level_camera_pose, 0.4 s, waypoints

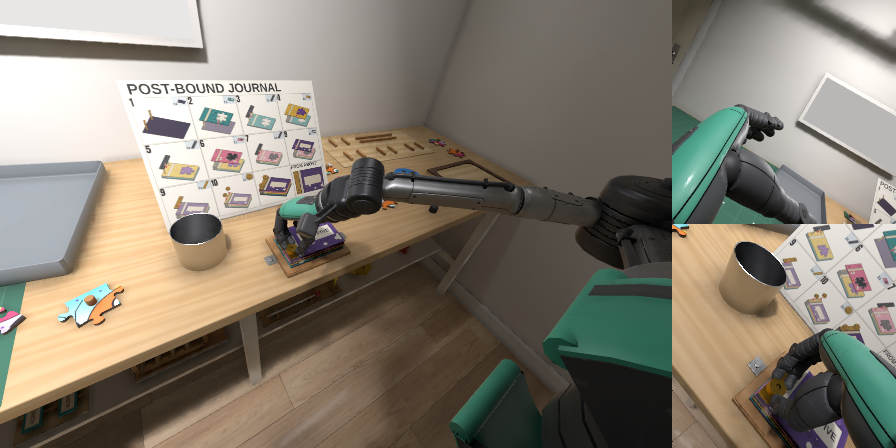R -29 385 370, -4 100 1, -81 -4 58, 12, tips 13 34 123, 24 63 125, 6 60 124, -10 43 56, -22 42 51. L -470 154 -114, 17 14 98, 89 41 -21, 96, tips 15 12 123, 21 -106 124, 4 -106 125, -13 -107 122, -28 -104 102. Base. Head -37 29. Camera 440, 10 64 76, 99 -15 0
R493596343496600501419496558012t500500500i500500500m500500500r500500500l500500500 L383538222517514598589541479096t500500500i500500500m500500500r500500500l500500500 B500500500 E500500

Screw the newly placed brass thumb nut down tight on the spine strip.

R493596342497600501419497558000t512522491i497485494m500493496 L382538221
